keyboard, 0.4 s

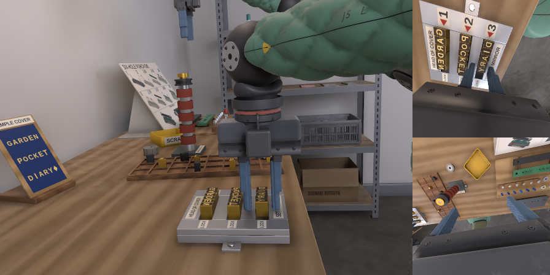R -50 -95 1102, 0 100 0, 10 0 100, 110. L 66 198 484, 0 100 1, 99 0 -15, 29. Camera 234, -1 20 98, 100 7 0

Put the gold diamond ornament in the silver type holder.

L> a12 r36 w20 e11
